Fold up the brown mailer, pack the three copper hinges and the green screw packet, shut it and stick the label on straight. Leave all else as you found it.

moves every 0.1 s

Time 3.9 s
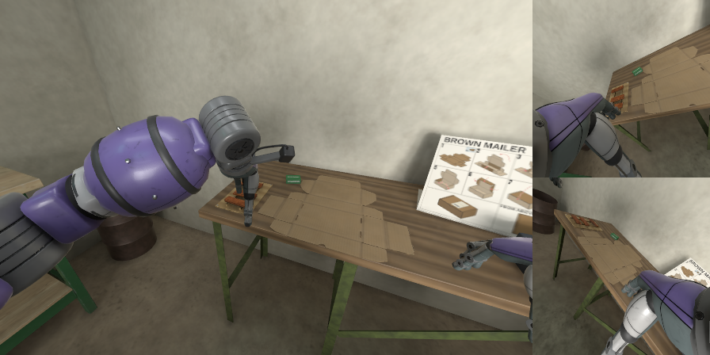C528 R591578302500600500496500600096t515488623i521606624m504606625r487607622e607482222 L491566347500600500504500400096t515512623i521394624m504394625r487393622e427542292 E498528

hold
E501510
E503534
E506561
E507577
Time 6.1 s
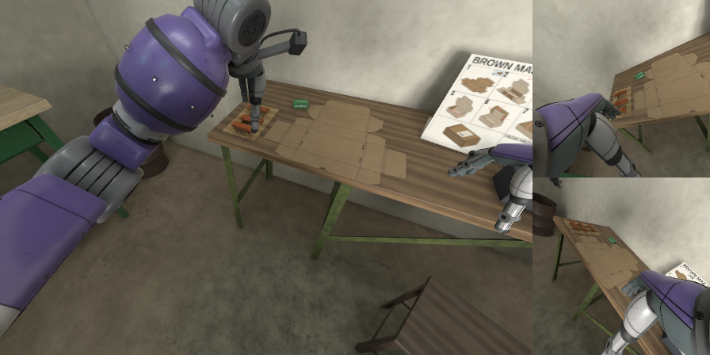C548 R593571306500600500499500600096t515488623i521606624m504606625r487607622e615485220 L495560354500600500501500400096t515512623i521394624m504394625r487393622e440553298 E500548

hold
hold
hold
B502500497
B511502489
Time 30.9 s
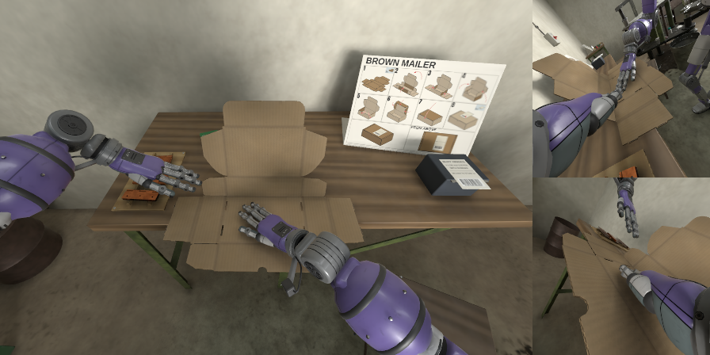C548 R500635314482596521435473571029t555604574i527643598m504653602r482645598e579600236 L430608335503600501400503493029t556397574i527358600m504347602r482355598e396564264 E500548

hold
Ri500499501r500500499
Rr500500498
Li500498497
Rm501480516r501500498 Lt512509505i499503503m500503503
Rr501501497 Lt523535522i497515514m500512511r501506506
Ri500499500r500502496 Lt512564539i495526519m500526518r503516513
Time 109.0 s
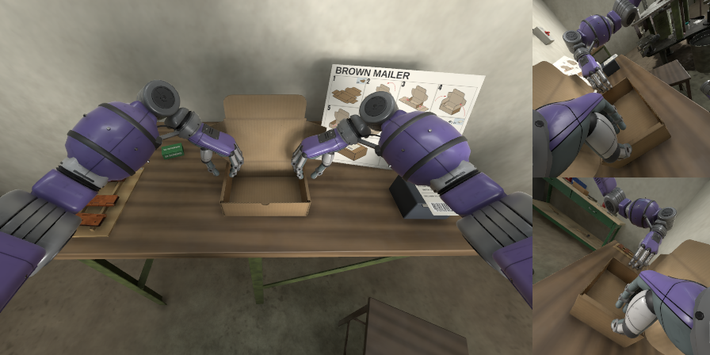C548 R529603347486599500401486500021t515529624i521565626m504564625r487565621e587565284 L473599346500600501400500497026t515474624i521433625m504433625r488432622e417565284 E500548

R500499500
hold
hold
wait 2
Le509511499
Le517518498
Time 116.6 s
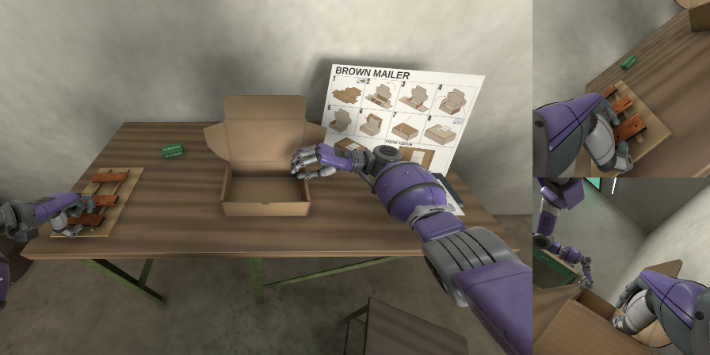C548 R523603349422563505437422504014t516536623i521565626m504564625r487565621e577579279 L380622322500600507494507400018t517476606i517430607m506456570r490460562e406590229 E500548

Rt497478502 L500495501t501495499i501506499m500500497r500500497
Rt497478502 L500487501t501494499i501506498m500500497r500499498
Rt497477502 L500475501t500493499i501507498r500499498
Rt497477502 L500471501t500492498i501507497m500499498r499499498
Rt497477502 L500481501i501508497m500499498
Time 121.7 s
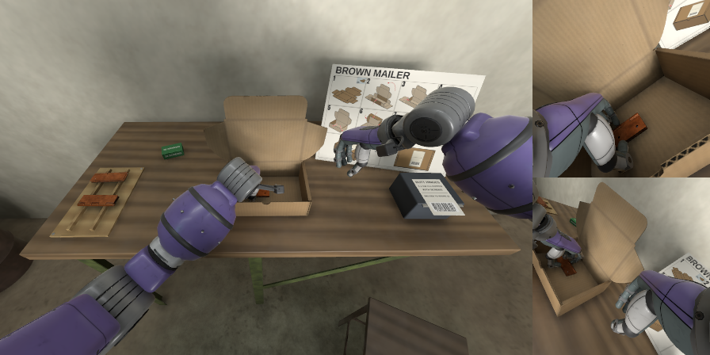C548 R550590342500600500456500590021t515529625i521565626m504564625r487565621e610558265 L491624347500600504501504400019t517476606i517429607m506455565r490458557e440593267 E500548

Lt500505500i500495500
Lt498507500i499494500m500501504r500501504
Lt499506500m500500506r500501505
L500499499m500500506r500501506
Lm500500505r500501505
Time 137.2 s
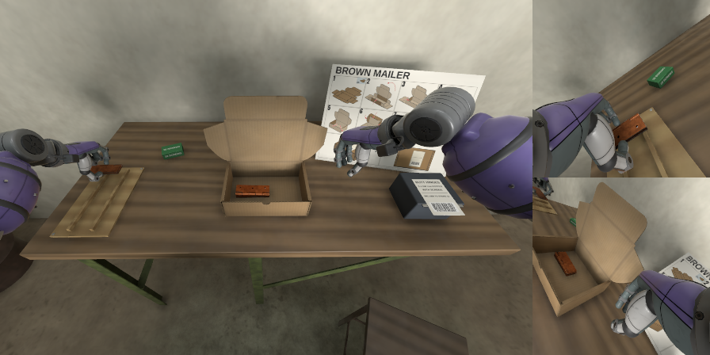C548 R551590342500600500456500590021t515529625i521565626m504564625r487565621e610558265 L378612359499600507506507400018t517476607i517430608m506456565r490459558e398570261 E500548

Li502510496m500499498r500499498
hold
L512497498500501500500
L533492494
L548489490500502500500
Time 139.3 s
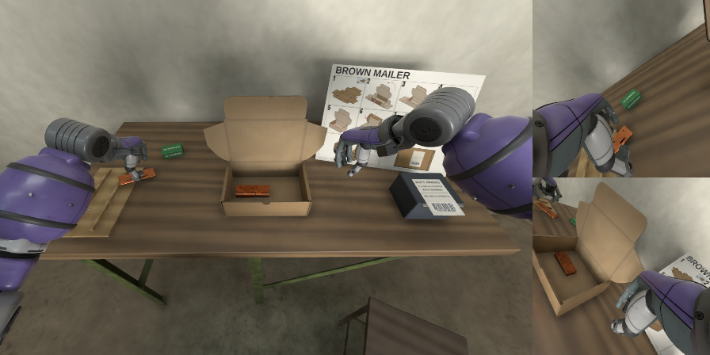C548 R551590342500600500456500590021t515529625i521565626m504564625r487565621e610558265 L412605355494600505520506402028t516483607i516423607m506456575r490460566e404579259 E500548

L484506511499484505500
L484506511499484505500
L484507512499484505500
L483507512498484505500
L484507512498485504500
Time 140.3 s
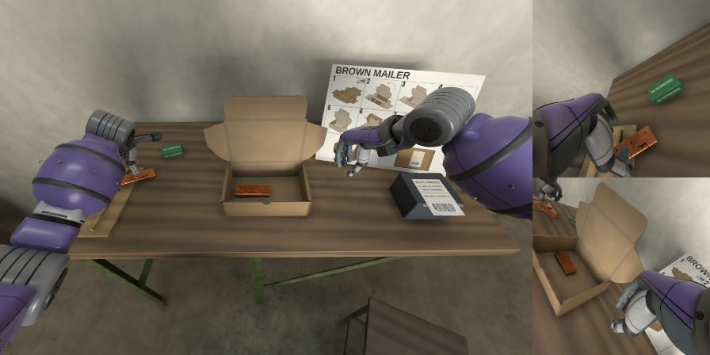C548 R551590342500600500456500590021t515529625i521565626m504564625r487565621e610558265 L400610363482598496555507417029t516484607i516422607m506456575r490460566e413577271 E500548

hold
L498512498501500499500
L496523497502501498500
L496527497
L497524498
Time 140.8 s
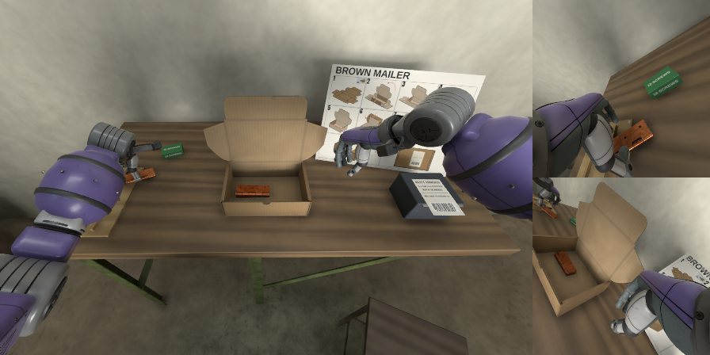C548 R551590342500600500456500590021t515529625i521565626m504564625r487565621e610558265 L398618362484599498555507417030t516484607i516422607m506456575r490460566e413580268 E500548

L498519499
L498513499t500498499i500502500
L499506499t501492499i501508500
L500504499t501488500i501512501
Lt501493500i500503500
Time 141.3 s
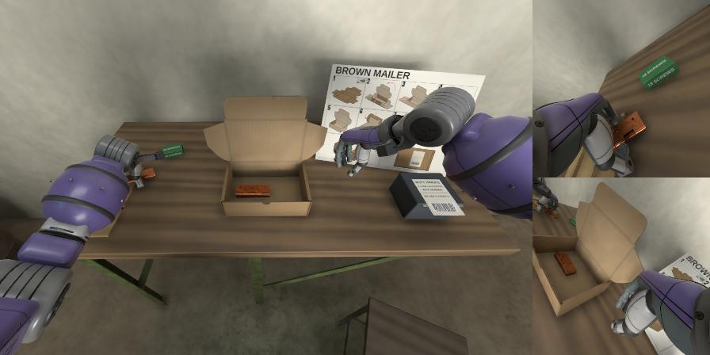C548 R551590342500600500456500590021t515529625i521565626m504564625r487565621e610558265 L398624362484599498555507417019t516477606i517429608m506456575r490460566e414581267 E500548

Lt500501499i500499499m500500499
Lt501498498i501503497m500500497r500500497
Lt500495498i501507497
Lm500500497r500500497
L500499500t501491498i501508498m500500497r500500497
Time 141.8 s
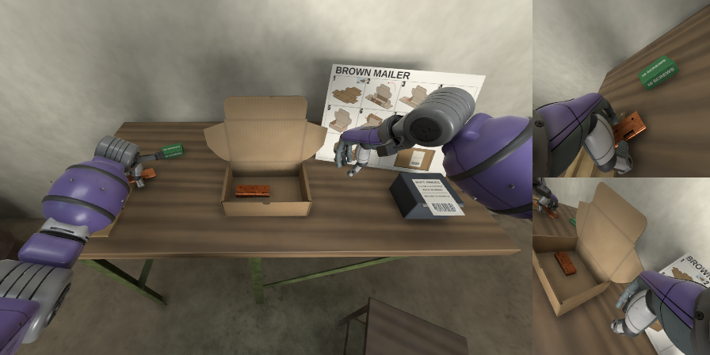C548 R551590342500600500456500590021t515529625i521565626m504564625r487565621e610558265 L398624362484599498555507417018t517476606i517430606m506456571r490460563e414581267 E500548

L500495501m500500497
L501490501500500499500t501490497i501509498m500500497r500500497
L501483501502500497500m500500497r500499497
L501478500504500494500m500500497
L502475500505500492500
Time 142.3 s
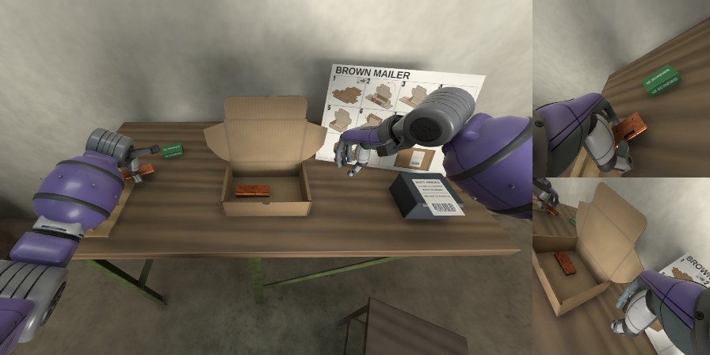C548 R551590342499600500456500590021t515529625i521565626m504564625r487565621e610558265 L398618362488599501555507417018t517476607i517430608m506456566r490459558e412581266 E500548

L502476500505501492500m500500497r500499498
L501484500504501495500
hold
Lm500499499r500498499
hold
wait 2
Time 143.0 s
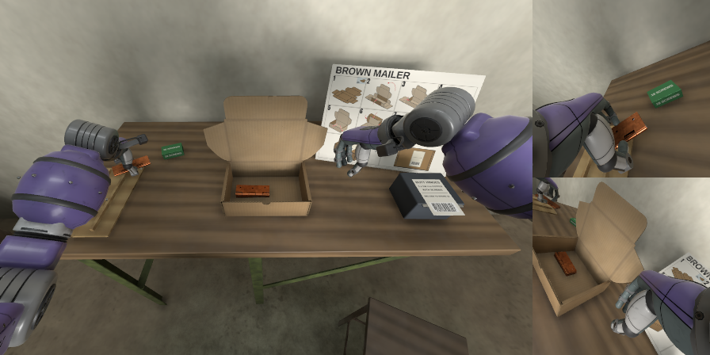C548 R551590342500600500456500590021t515529625i521565626m504564625r487565621e610558265 L399611362496600506555507417018t517476607i517430608m506455563r490456555e410580265 E500548

L501500500
hold
hold
hold
L519493493500504500500e497501495
L539487486499509499500
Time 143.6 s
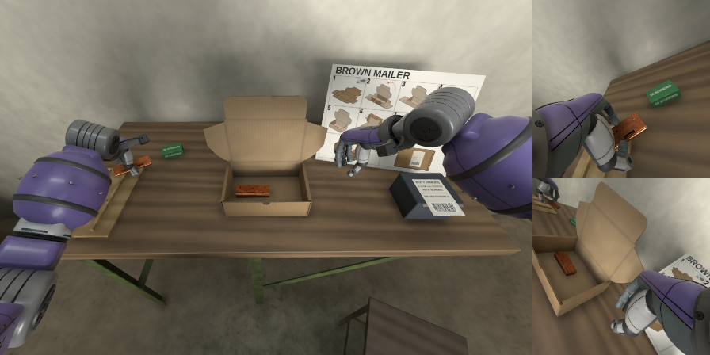C548 R551590342500600500456500590021t515529625i521565626m504564625r487565621e610558265 L402611361496600506553508416018t517476607i517430608m506455563r490456555e410580264 E500548

L548484482499512499500
L547484483499512500500
L549483483499512500500
L549484483499512499500
L549484483499512499500
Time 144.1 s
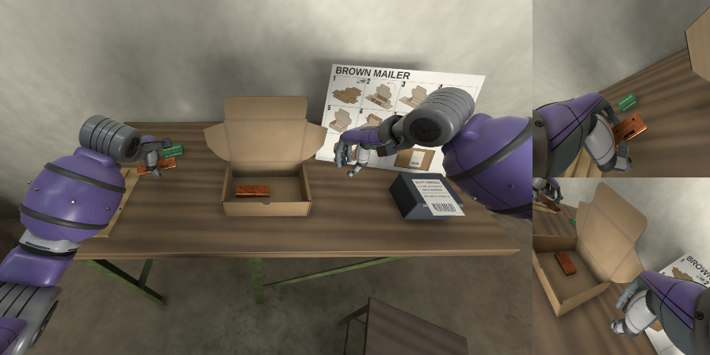C548 R551591342500600500456500590021t515529625i521565626m504564625r487565621e610558265 L427602353498600506534507406018t517476607i517430608m506455563r490456555e412584261 E500548

L548485484499512500500
L549486486499512500500
L550489488499512499500
L551493491499511499500
L551496492500511499500e518502513
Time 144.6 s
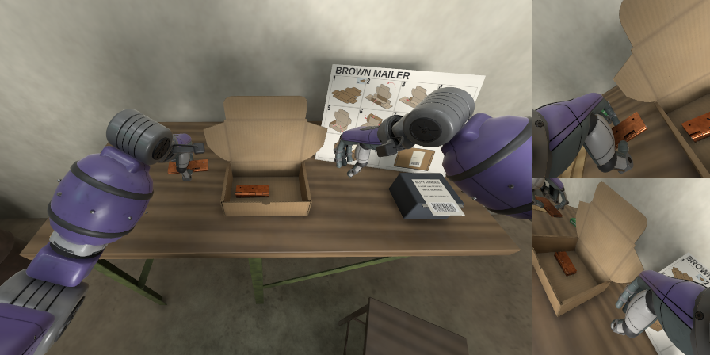C548 R551591342500600500456500590021t515529625i521565626m504564625r487565621e610558265 L454596346499600505513505401018t517476607i517430608m506455563r490456555e419586265 E500548

L552496494500511500500
L552497495499511500500
L552497499499508499500
L550499503499504499500
L541502506499500500500
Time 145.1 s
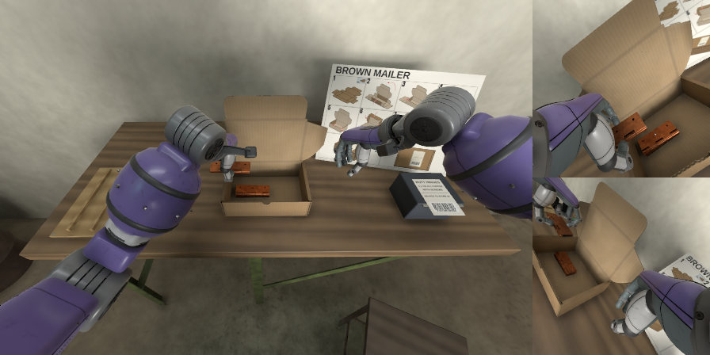C548 R551590342500600500456500590021t515529625i521565626m504564625r487565621e610558265 L481595344500600504498504400018t517476607i517430608m506455563r490456555e433586273 E500548

L531505507499497500500
L521512506
L512520504500498499500e503501499
L505531502e495505493
L500537501e495509488
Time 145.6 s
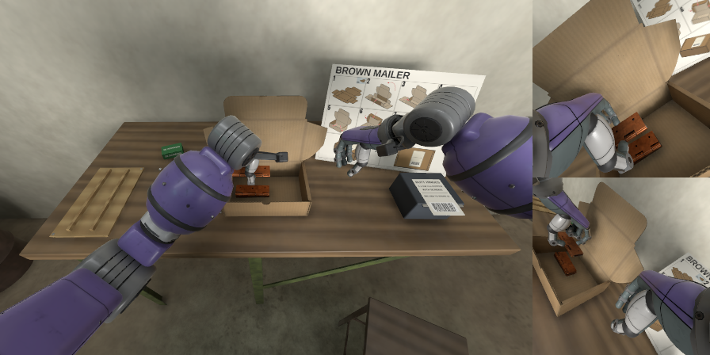C548 R551590342500600500456500590021t515529625i521565626m504564625r487565621e610558265 L491603347500600503501503400018t517476607i517430608m506455563r490456555e440587275 E500548

L500537499500500500500e497510486
L500531499
L500523500
L500517500t500492497i501507497
L500510500t500497499i500502499
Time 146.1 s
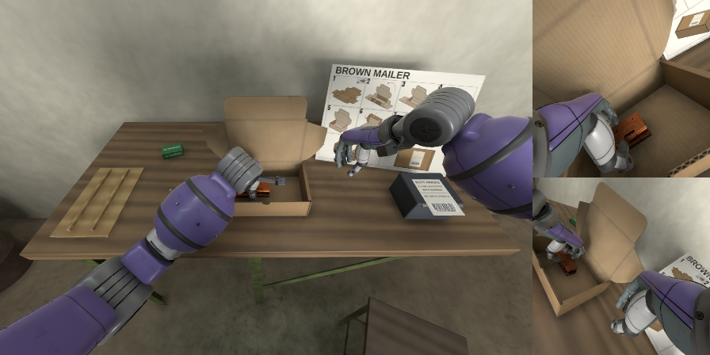C548 R551591342500600500456500590021t515529625i521565626m504564625r487565621e610558265 L492619347500600503501503400018t517476607i517430608m506455563r490456555e439591269 E500548

Lt500501500i500499500
L500500500t500502500
Lt500503500i500498500
L500500500t499504500i499496500m500501502r500501502
Lt499507501i499493500m500501506r500502506
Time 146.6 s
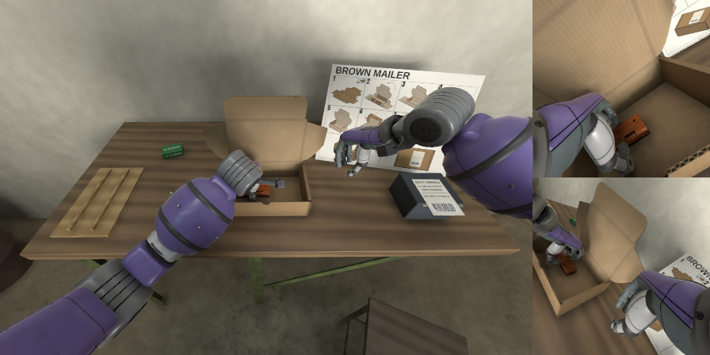C548 R551591342500600500456500590021t515529625i521565626m504564625r487565621e610558265 L491620347500600503501503400022t517479607i517428608m506455563r490457556e439591269 E500548

Lt499505500r500503506
Lm500500506r500502506
Lm500500506r500501505
L500498500
L500494500
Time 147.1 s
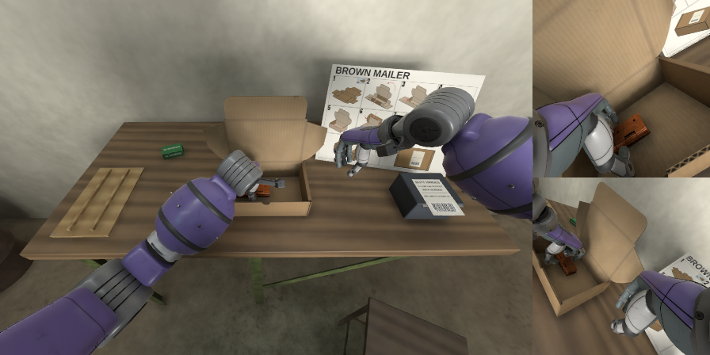C548 R551591342500600500456500590021t515529625i521565626m504564625r487565621e610558265 L491620347500600503501503400029t516484607i516422608m506456573r490460565e439591269 E500548

L500480500499500500500r500500501
L500462500498500500500
L498457500498500501500
L495465498498500501500
L487474494499501500500
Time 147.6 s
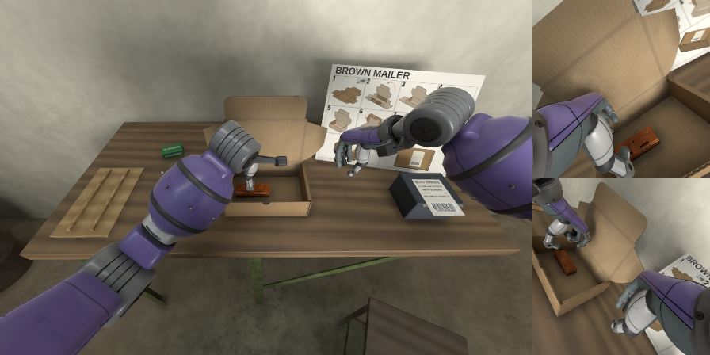C548 R551591342499600500456500590021t515529625i521565626m504564625r487565621e610558265 L490604347500600501502501400030t516484607i516422608m506456574r490460566e440587275 E500548

L477480490500502500500e479496499
L465484488501502500500e469497493
L456488489501502500500
L450492491500502500500
L447495493
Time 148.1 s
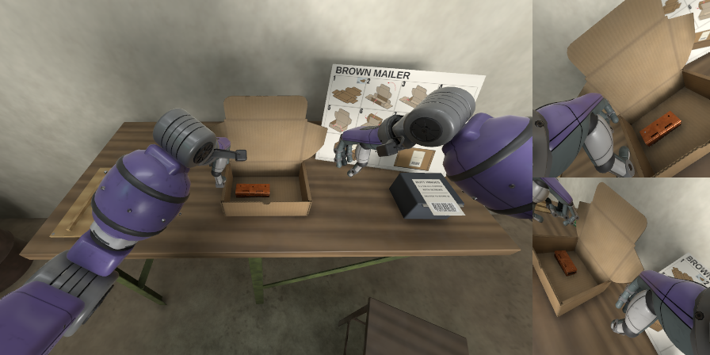C548 R551590342499600500456500590021t515529625i521565626m504564625r487565621e610558265 L472595341500600502498502400030t516484607i516422608m506456574r490460566e425586270 E500548

L459497496
L481499498
L496500500
hold
hold
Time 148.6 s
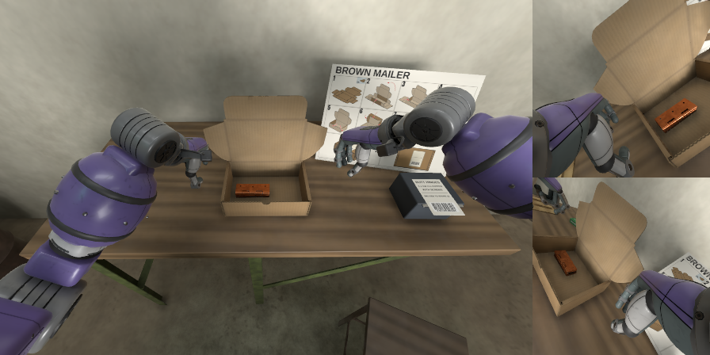C548 R551590342499600500456500590021t515529625i521565626m504564625r487565621e610558265 L461595340500600502498502400030t516484607i516422608m506456574r490460566e417584266 E500548

Lt500501502i500498503m500500502
Lt502506509i500492511m499499514r500501506
Lt502514515i502482516m498489534r499500526
Lt500522514i503478512m498459546r498474550
Lt497521507i505484505m499446534r498437547
Lt500513500i504493500m500456514r498436525
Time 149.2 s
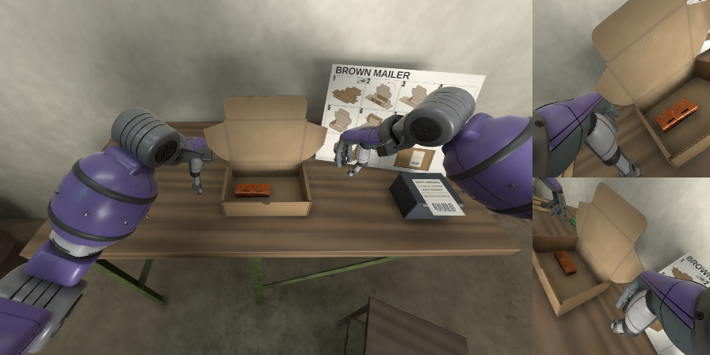C548 R551590342500600500456500590021t515529625i521565626m504564625r487565621e610558265 L461595340500600502498502400083t516506624i519396625m504420624r488434619e417584266 E500548

Lt499506499i502498500m500474502r500466504
Lm500488500r500486498
hold
hold
L486503517502496500500t500497501i500507501m500503500r500503499
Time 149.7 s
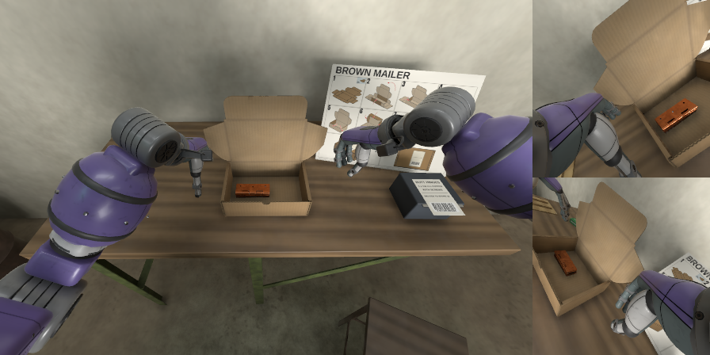C548 R551590342500600500456500590021t515529625i521565626m504564625r487565621e610558265 L461595340500600502498502400096t515512623i521395624m504394626r488393622e417584266 E500548

L472507534504493501500t500491501i500513501m500509499r500509500
L466508542504491501500t500489502i500514501m500511500r500511500
L466508542504491501500t500488500i500511500m500512500r500512500
L466508542505491501500t500489500i500505500m500511500r500511500
L466508542505492501500t500496500i500503500m500505500r500505500
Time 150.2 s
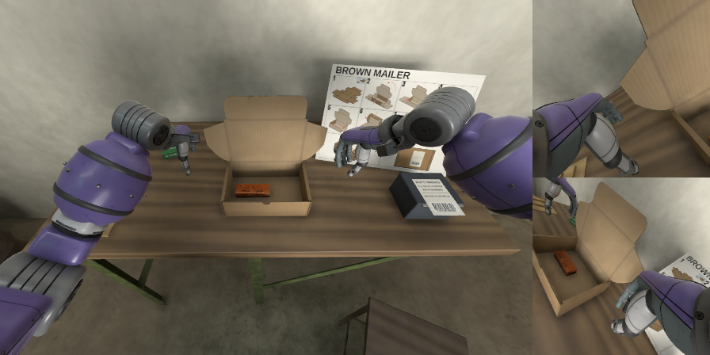C548 R551590342500600500456500590021t515529625i521565626m504564625r487565621e610558265 L445599360498600508512508401071t515497625i521412625m504409625r488410622e417581270 E500548

L466508542505492501500t500496500m500504500r500503500
L467509542505491501500t500496500i500503500m500501500
L466509543506491501500t500499500i501500500m500502500
L466508542506491501500t500498500i500502500
L466508542505491501500t500501500i500499500
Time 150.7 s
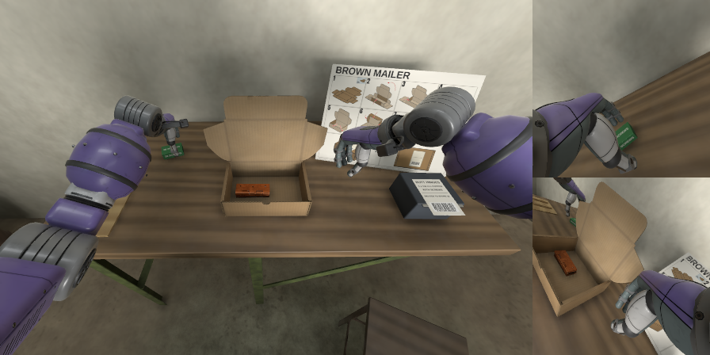C548 R551590342500600500456500590021t515529625i521565626m504564625r487565621e610558265 L427603383495599516527516405064t515493625i521414626m504413625r488412622e422575279 E500548

L468508540505492501500
L480505525503495501500
L493502509502498501500
hold
hold
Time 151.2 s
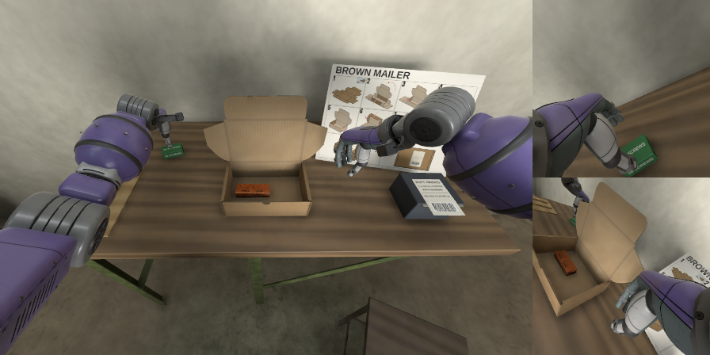C548 R551590342500600500456500590021t515529625i521565626m504564625r487565621e610558265 L418605394493598519534521408065t515493625i521414626m504413625r488413622e426568287 E500548

L500513500
L500526500
L501531500500499500500
L501527500t500498500i500502500m500503500r500503500
L500520500t500493500i500508500m500508500r500508500
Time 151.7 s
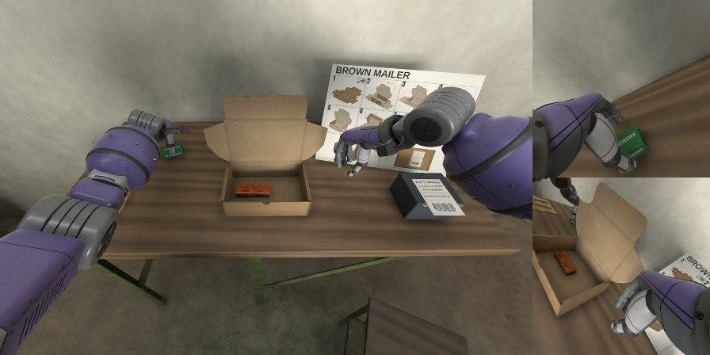C548 R551590342500600500456500590021t515529625i521565626m504564625r487565621e610558265 L418616394492598519535521409064t515493625i521414626m504414625r488413622e429570287 E500548

L500513500t500489500i500511500m500512500r500512500
L500505500t500489500i500512500m500512500r500512500
L500502500t500490500i500505500m500505500r500505500
Lt500501500i500501500m500500499r500505500
Lt500495499i500503499m500501499r500501500
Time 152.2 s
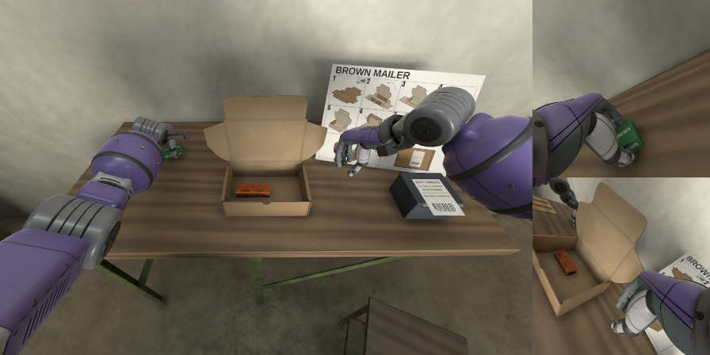C548 R551590342500600500456500590021t515529625i521565626m504564625r487565621e610558265 L418619394492598520535521409044t515484625i521425626m504425625r488425622e430570287 E500548

Lt500488498i500507499m500504499r500502499
Lt500483496i500509498m500505499r500502499
Lt500484497
Lt501482497i500511498m500506499
L500496500
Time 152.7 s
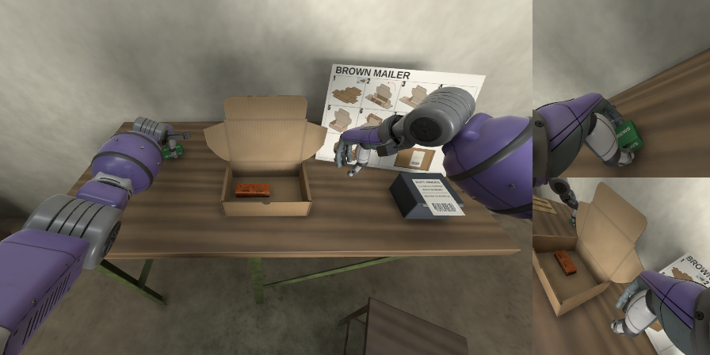C548 R551590342500600500456500590021t515529625i521565626m504564625r487565621e610558265 L418620394492598519535521409041t516482624i521427625m504427625r488426621e430570287 E500548

L500490500m500506499
L499478500t500482497
L500470500e489495499
L500478500
L500492500
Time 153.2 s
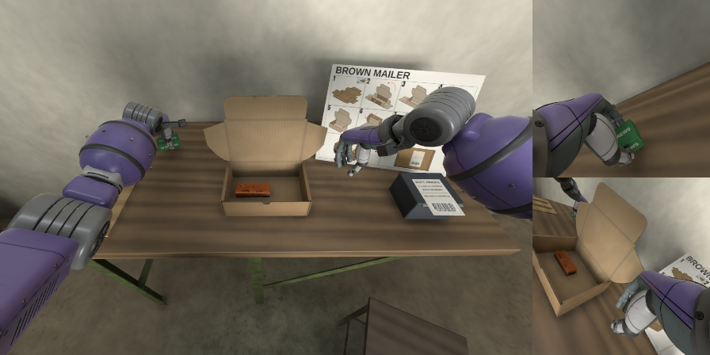C548 R551590342499600500456500590021t515529625i521565626m504564625r487565621e610558265 L418610394492598520535521409040t515483625i521427625m504427625r488426621e427569287 E500548

hold
hold
L510495482500503500500
L520490464500506500500
L525487453499508500500
L525486453499508500500
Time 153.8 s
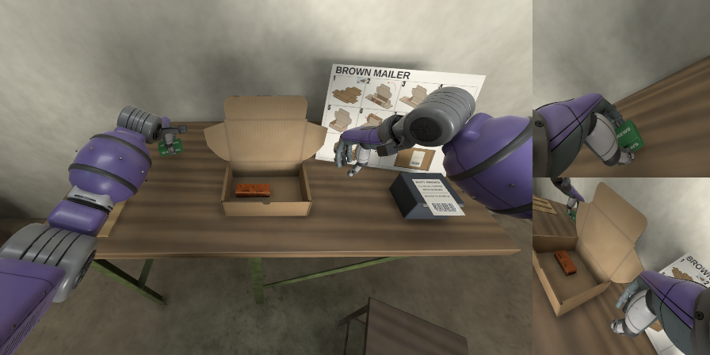C548 R551590342499600500456500590021t515529625i521565626m504564625r487565621e610558265 L425606382493598520529521407040t515483625i521427625m504427625r488426621e420577276 E500548

L526487453499508500500
L526487453498507500500
L526487453498507499500
L526487454499508499500
L529489460499508500500e490504482
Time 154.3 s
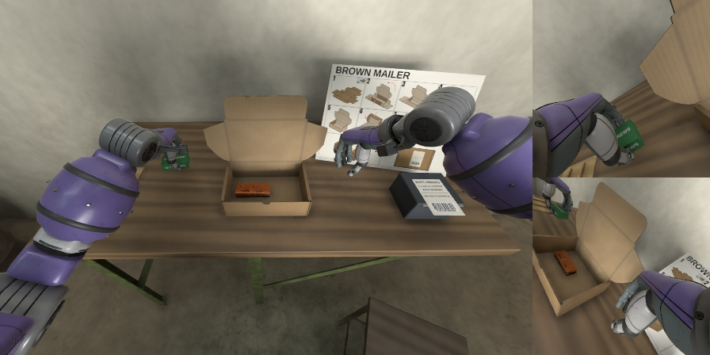C548 R551590342499600500456500590021t515529625i521565626m504564625r487565621e610558265 L439599357496598520516520403040t515483625i521427625m504427625r488426621e412584261 E500548

L533490465498508500500
L539493474498507500500
L545495482499507499500
L551496489499507499500
L552497492499507500500
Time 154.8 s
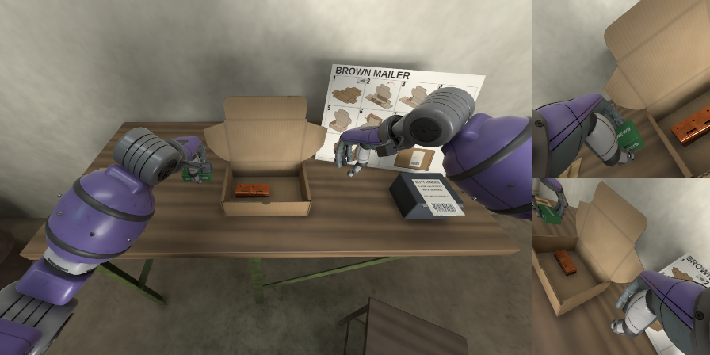C548 R551591342500600500456500590021t515529625i521565626m504564625r487565621e610558265 L460596345499598519503519402040t515483625i521427625m504427625r488426621e417587261 E500548

L555497495499507500500
L555498497499506500500
L555499500e537501521
L555500503499500500500e541499521
L555500505499498499500e541494522
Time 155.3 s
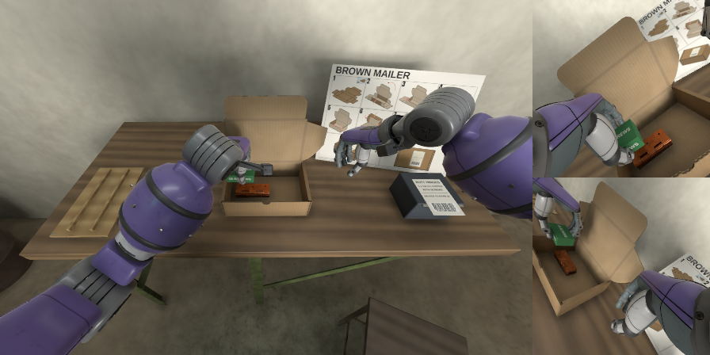C548 R551590342500600500456500590021t515529625i521565626m504564625r487565621e610558265 L489595344500599517496517402040t515483625i521427625m504427625r488426621e436589271 E500548

L556500506499497499500e539488524
L549501506499497500500e536489519
L542502505500498500500e535492512
L531508503500498500500
L520515502
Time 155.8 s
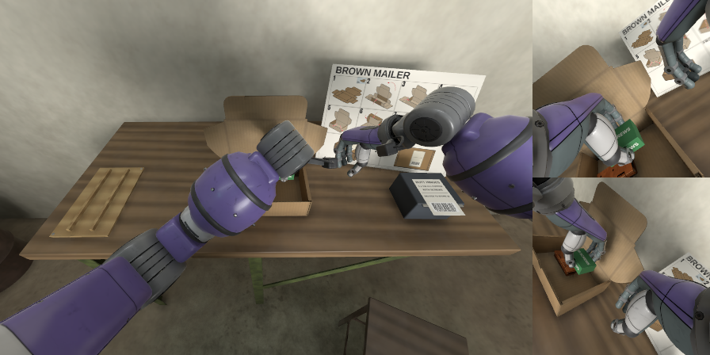C548 R551590342500600500456500590021t515529625i521565626m504564625r487565621e610558265 L513597347500599516501516401040t515483625i521427625m504427625r488426621e454584279 E500548

L509527501
L504536500
L500538500
L500535500
L500526500e496505494
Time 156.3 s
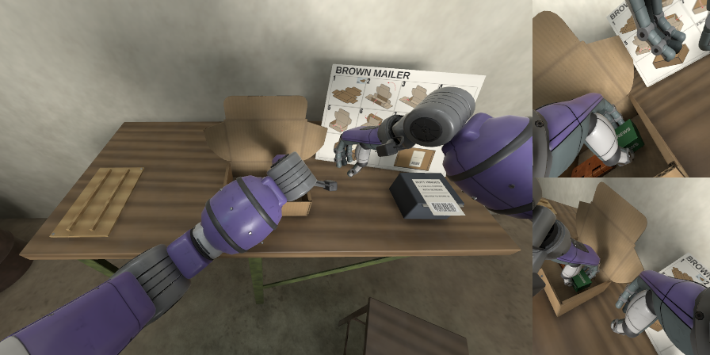C548 R551590342500600500456500590021t515529625i521565626m504564625r487565621e610558265 L516613347500599516501516401040t515483625i521427625m504427625r488426621e455589274 E500548

L500519500t500485498i499507499m500505499
L499511500t500494500i500503500m500502500r500501500
L499505499t500501500i500499500m500499500r500499500
L500502500t500501500r500498500
Lt500502500i500498500m500498500r500497500
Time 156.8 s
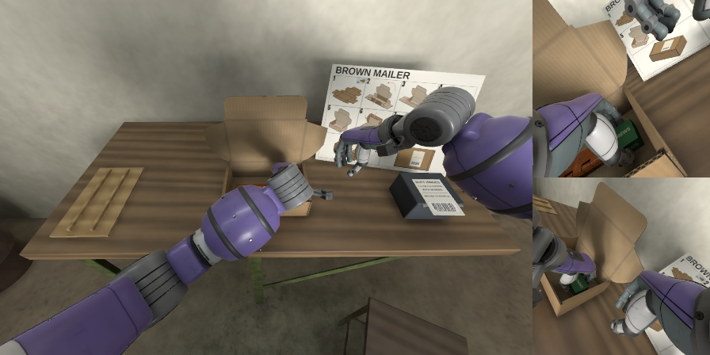C548 R551590342500600500456500590021t515529625i521565626m504564625r487565621e610558265 L515619347500599516501516401044t516485625i521426625m504426625r488425621e454590273 E500548

Lt500502500i500498500m500498500r500497500
Lt500505500i500495500m500494500r500495500
Lt500508499i500492500m500492500r500493500
hold
Lt500506499
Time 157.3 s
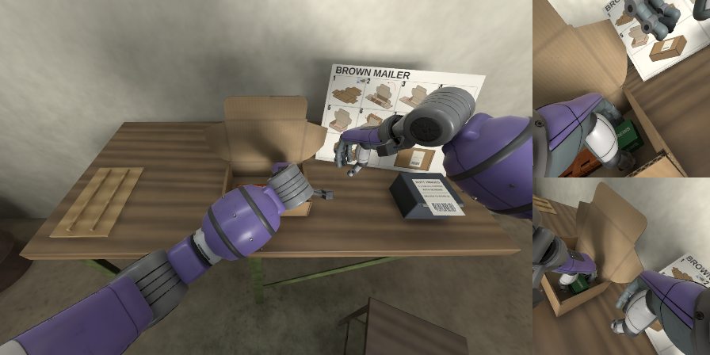C548 R551590342500600500456500590021t515529625i521565626m504564625r487565621e610558265 L516619347500599516501516401058t515490624i521418625m504418625r487417621e454590273 E500548

hold
R501498503500502503500t500497500i500503500m500504500r500504500 L500498500
R504496507499506509500 L500495500t500501500
R506495511499509514500 L500482501497500500500t500498501
R506495512499510516500 L500463501491500500500t500497501
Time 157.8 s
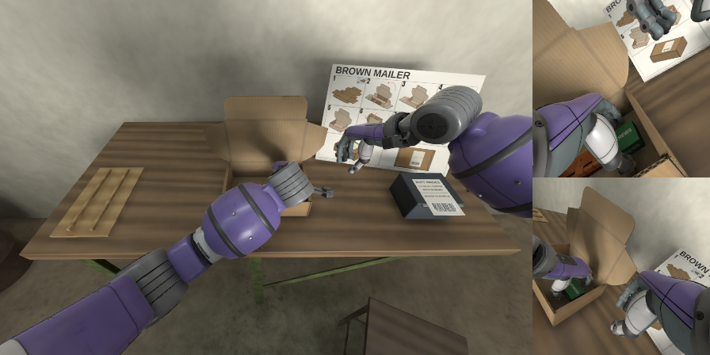C548 R551589345488599500463496593027t515526625i521567626m504568625r487569621e610559264 L516616347500599514501514401061t515493624i521417625m504417625r487417621e455589274 E500548

R506494512499510516500 L496456501488500500500t500492500i500506500m500506500r500506500
R506494511498510516500 L490464500490500500500t500488500i500511500m500511500r500511500
R505495511499510515500 L477477498494500500500t500488500i500512500m500512500r500512500e485491510
R504495511499510516500 L462485496498501500500t500489500i500505500m500505500r500506500e460492507
R504496511499510516500 L450491493t500497500i500505500m500505500r500505500e442490504
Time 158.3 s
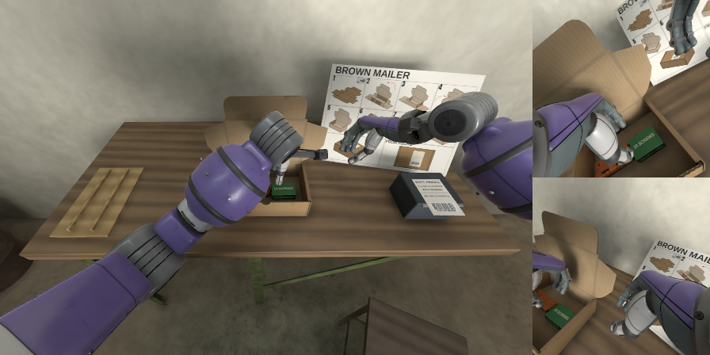C548 R553586351460592502483491598027t515526625i521568626m504568625r487569621e611561262 L506600346500600501500501400035t515479624i521429625m504429625r488428621e449583281 E500548

R503496510499510515500 L445492492501502500500t500497500e441492496
R502497509499510515500 L446493492501502499500t499500500i500501500m500501500e449498487
R502497509498510515500 L447493493500501497500t500493499i500504499m500501500e453500481
R500498510498510516500 L450494495500499493500t500499500i500501500e456500476
R498497511499510515500 L456494497501496487500t501494499i500504499m500503499
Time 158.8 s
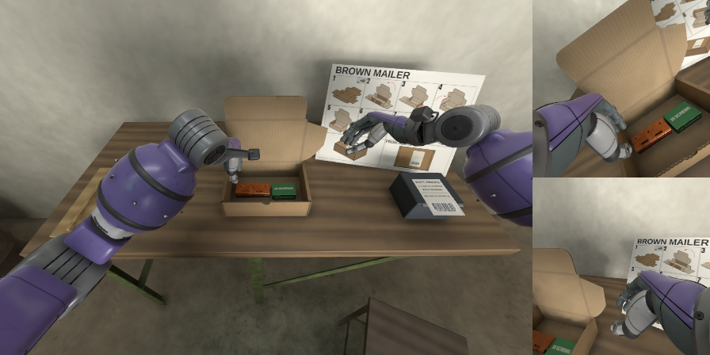C548 R553583357437577509504492600027t515526625i521568626m504568625r487569621e610564260 L479596342505600502499502400026t515473624i521433625m504431625r488431621e422581274 E500548

R497498512499510515500 L460495498502495483500t500501500i500499500m500501500
R496499512499510515500 L463495499502494481500
R494499511499510516500 L467494503502494481500
R494500510499511516500 L469492507503494481500
R495500507499508512500 L471491510503495481500
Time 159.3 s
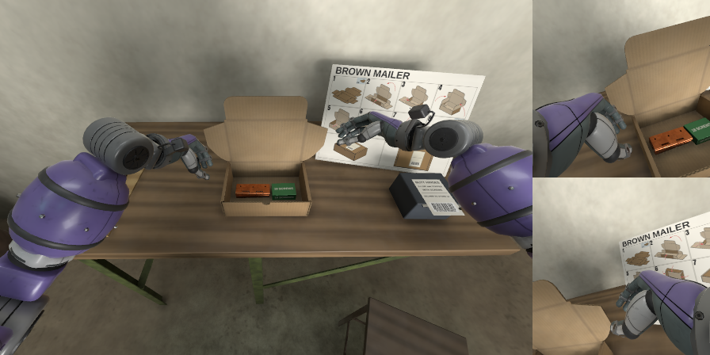C548 R550582363420557520524498597027t515526625i521568626m504568625r487569621e606570259 L461592343537592509510505401027t515474624i521432625m504432625r488431621e407582258 E500548

R497500504 L473489514502494481500
L476488517502494481500
R500500500 L479488520502494481500
L483489521503495481500
L489490521503495481500
